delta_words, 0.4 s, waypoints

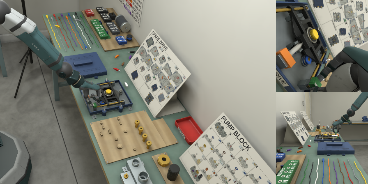R -84 1053 1051, 23 92 -33, 91 -7 42, 6, tips 15 31 124, 16 59 126, 6 44 68. Base. Camera 1109, 8 67 74, 99 -12 0

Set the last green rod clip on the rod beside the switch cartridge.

R down 6 tipnear 1 ccw 1 tipright 1 close 6t501504499i501495498m500500500 B500500500
